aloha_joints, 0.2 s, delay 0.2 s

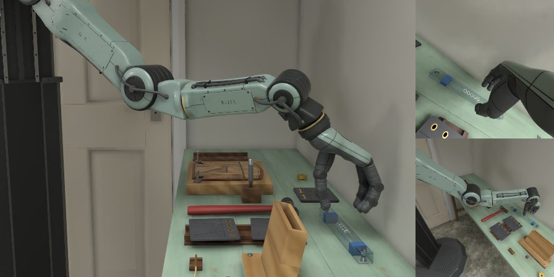R joints -14 47 51 21 -67 -36, 791 267 902, -1 0 -100, 67 74 -1, 50, tips 19 21 148, 27 91 150, 5 90 150, -16 91 145. Torso joints 664. Base. Camera 1331 -672 1210, -70 70 -16, 71 70 0
[-0.248, 0.814, 0.882, 0.368, -1.168, -0.634, 0.43, 0.019, 0.021, 0.148, 0.027, 0.091, 0.150, 0.005, 0.090, 0.150, -0.016, 0.091, 0.145, 0.664, 0.000, 0.000, 0.000]

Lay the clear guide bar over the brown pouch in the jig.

[-0.250, 0.807, 0.872, 0.370, -1.147, -0.638, 0.43, 0.019, 0.022, 0.148, 0.027, 0.090, 0.150, 0.005, 0.090, 0.150, -0.016, 0.091, 0.145, 0.664, 0.000, 0.000, 0.000]
